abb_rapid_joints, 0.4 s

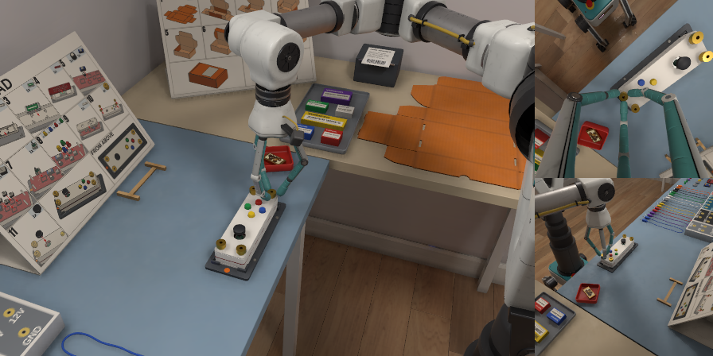R joints 94 44 -85 108 -91 93 -139, 483 -117 855, 0 0 -100, 92 39 0, 17, tips 0 -16 199, 13 8 200, -13 7 200. Torso joints 255. Base. Camera 197 564 1470, 31 -72 -62, -92 -40 1
MoveAbsJ [94.2,44.3,-85.4,108.5,-91.4,93.1,-138.7], vmax, fine, tool0;
g_MoveTo 17.2;
Set_thumb [0.0,-15.5,199.4];
Set_index [12.7,7.7,199.7];
Set_middle [-12.7,7.3,199.8];
Set_torso [254.8];
Set_base [0.0,0.0,0.0];

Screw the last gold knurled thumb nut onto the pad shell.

MoveAbsJ [93.7,44.2,-85.1,108.4,-91.6,93.1,-126.1], vmax, fine, tool0;
g_MoveTo 0.0;
Set_thumb [0.0,-8.6,196.6];
Set_index [2.6,1.6,195.9];
Set_middle [-2.5,1.2,196.0];
Set_base [-0.1,0.1,0.0];
